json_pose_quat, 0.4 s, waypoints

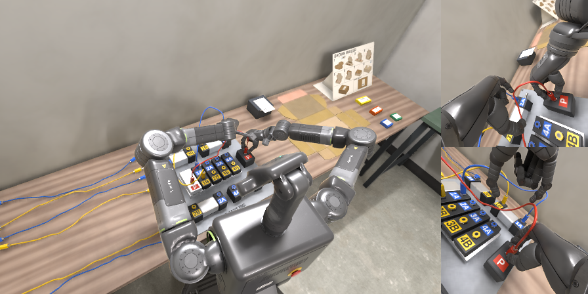R 496 -234 893, -2 18 -98, 87 48 7, 8, tips 17 34 124, 24 58 126, 6 57 125, -10 43 56, -22 42 51. L 521 -151 988, 15 -11 -98, -79 58 -19, 44, tips 15 -6 120, 15 -88 121, 6 -44 74, -10 -41 66, -21 -39 59. Base. Camera -171 291 1863, 56 -32 -76, -39 -92 10
{"right": {"position": [0.496, -0.234, 0.893], "rotation": [0.055, -0.503, -0.859, -0.073], "gripper": 0.008, "thumb": [0.017, 0.034, 0.124], "index": [0.024, 0.058, 0.126], "middle": [0.006, 0.057, 0.125], "ring": [-0.010, 0.043, 0.056], "little": [-0.022, 0.042, 0.051]}, "left": {"position": [0.521, -0.151, 0.988], "rotation": [0.042, -0.450, 0.888, -0.086], "gripper": 0.044, "thumb": [0.015, -0.006, 0.120], "index": [0.015, -0.088, 0.121], "middle": [0.006, -0.044, 0.074], "ring": [-0.010, -0.041, 0.066], "little": [-0.021, -0.039, 0.059]}, "base": [0.000, 0.000, 0.000]}

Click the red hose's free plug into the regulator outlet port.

{"right": {"position": [0.496, -0.234, 0.895], "rotation": [0.057, -0.503, -0.860, -0.071], "gripper": 0.000, "thumb": [0.017, 0.051, 0.118], "index": [0.022, 0.051, 0.123], "middle": [0.006, 0.049, 0.121], "ring": [-0.011, 0.042, 0.056], "little": [-0.022, 0.042, 0.050]}, "left": {"gripper": 0.045, "index": [0.015, -0.087, 0.121], "middle": [0.007, -0.044, 0.074], "ring": [-0.010, -0.040, 0.065]}}
